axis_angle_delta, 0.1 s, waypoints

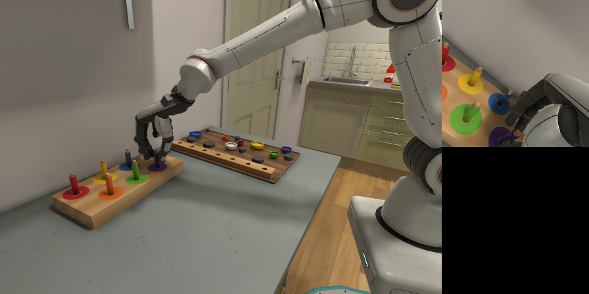R 764 -2 934, 6 -1 -100, 98 -21 6, 25, tips 22 43 177, 34 89 178, 9 90 178, -14 61 83, -32 59 74. Base. Camera 405 593 1248, 24 -89 -39, -96 -27 3

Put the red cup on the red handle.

position: -0.1 -0.4 0.2; rotation: -0.21 -0.93 -0.30 0.1; gripper: 3.2; thumb: 0.0 -0.3 0.0; index: 0.0 0.5 0.0; middle: 0.0 0.4 0.0; ring: 0.0 -0.3 0.4; little: 0.2 -0.3 0.5
base: 0.0 0.0 0.0
